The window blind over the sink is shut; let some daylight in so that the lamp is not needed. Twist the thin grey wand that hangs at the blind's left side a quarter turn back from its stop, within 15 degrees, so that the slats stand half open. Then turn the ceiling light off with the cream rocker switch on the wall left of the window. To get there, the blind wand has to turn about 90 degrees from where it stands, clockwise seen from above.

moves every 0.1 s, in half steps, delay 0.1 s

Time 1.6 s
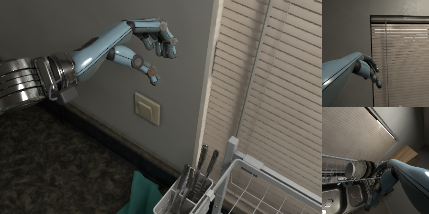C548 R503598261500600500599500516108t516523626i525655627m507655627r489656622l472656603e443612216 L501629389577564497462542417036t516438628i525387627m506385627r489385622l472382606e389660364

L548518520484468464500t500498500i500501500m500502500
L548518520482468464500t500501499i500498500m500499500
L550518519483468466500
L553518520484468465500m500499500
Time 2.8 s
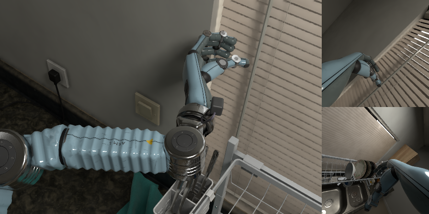C548 R504598261500600500599500516108t516523626i525655627m507655627r489656622l472656603e443612216 L537638406589503545545506411035t516436627i525385627m506385627r489385622l472382606e441652349

L517506510493488490500e544522476
L507504506497494493500
L502502504498496496500
hold
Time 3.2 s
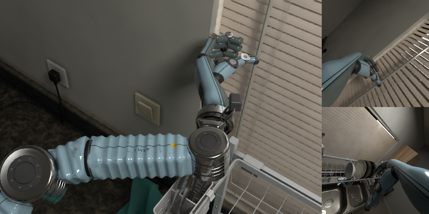C548 R504598261500600500599500516108t516523626i525655627m507655627r489656622l472656603e443612216 L539639408587500550550500413035t516436627i525385627m506385627r489385622l472382606e448655345

L500498500
hold
hold
hold
hold
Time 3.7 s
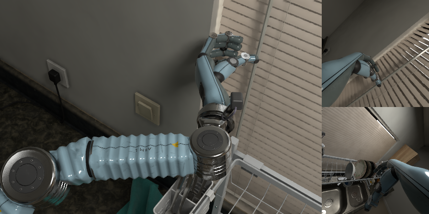C548 R504598262500600500599500516108t516523626i525655627m507655627r489656622l472656603e443612216 L539639408586500550550500414035t516436627i525385627m506385627r489385622l472382606e448655345

hold
hold
L498498496
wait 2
L503500501t500499500i500501500m500501500r500501500l500501500
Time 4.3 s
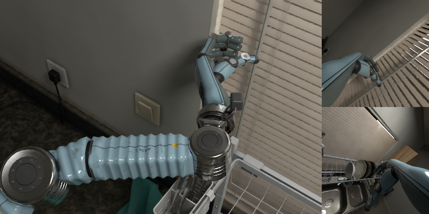C548 R504598261500600500599500516108t516523626i525655627m507655627r489656622l472656603e443612216 L539638408587500550550500413035t516436627i525385627m506385627r489385622l472382606e448655345

L510500507t500495500i500505500m500505500r500505500l500505500e514516496
L519502513500498500500e530524484
L525504517t500495501i500505500m500505500r500505500l500505500e539522474
L524502515502498499500t500494499i500505500m500505500r500505500l500505500
